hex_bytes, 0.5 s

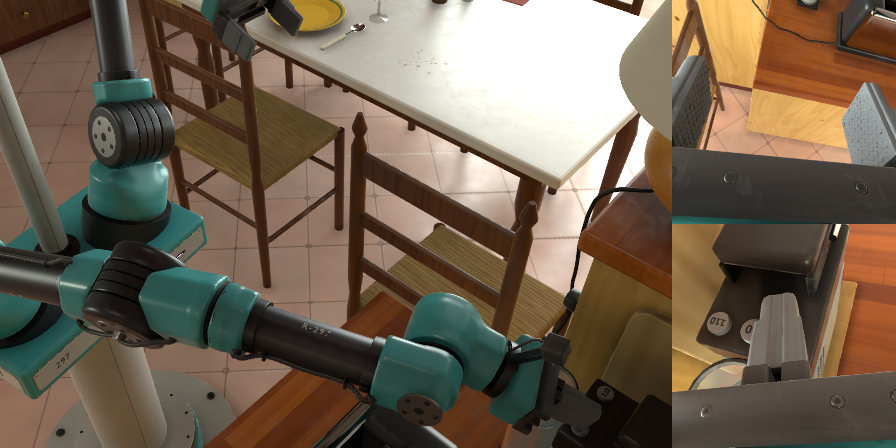R 290 736 446, 88 34 -33, -35 0 -93, 0. L -99 539 975, 70 42 -58, -63 -4 -78, 94. Camera 985, 0 69 72, 100 0 0

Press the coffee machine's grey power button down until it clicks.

76E80283B800800800FFF800800800800800800000
